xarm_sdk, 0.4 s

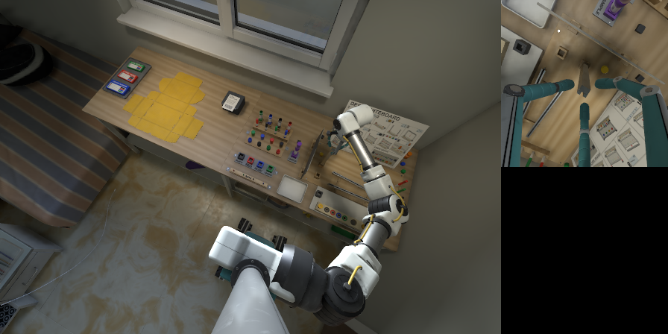R 658 -158 225, 0 0 -100, 100 0 0, 37, tips 0 -24 200, 22 12 200, -22 13 199. Base. Camera 29 17 1253, 33 16 -93, 42 -91 0
arm.set_servo_cartesian([658.0, -157.5, 225.4, -179.9, 0.1, 90.1])
arm.set_gripper_position(178)
arm.move_thumb(0.0, -24.3, 199.6)
arm.move_index(21.6, 12.2, 200.0)
arm.move_middle(-21.5, 12.5, 199.1)
base.move(0.0, 0.0, 0.0)

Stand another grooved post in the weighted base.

arm.set_servo_cartesian([657.8, -158.0, 207.7, -180.2, 0.0, 90.1])
arm.set_gripper_position(177)
arm.move_thumb(0.0, -24.1, 199.6)
arm.move_index(21.3, 12.1, 199.9)
arm.move_middle(-21.6, 12.6, 199.0)
base.move(0.1, -0.1, 0.0)
